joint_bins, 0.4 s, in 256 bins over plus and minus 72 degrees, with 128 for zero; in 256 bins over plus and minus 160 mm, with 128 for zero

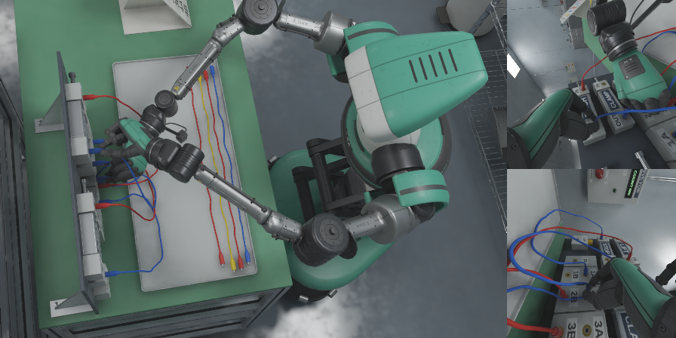R joints 115 26 -110 72 16 4 34, 762 13 110, 85 19 -49, 0 93 36, 0, tips 18 37 125, 17 55 126, 7 44 67, -10 42 59, -22 40 54. L joints 126 19 -94 58 109 -38 -72, 760 2 261, 85 0 -52, 0 100 0, 0, tips 15 -37 125, 16 -53 126, 7 -45 62, -10 -43 56, -22 -42 51. Torso joints 158. Base. Camera 720 570 1592, -19 -33 -93, -97 20 13

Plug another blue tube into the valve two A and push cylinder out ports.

128 128 128 128 128 128 128 0 128 128 128 128 128 128 128 128 128 128 128 128 128 128 128 128 128 128 128 128 128 128 1 128 128 128 128 128 128 128 128 128 128 128 128 128 128 128 128 128 128 128
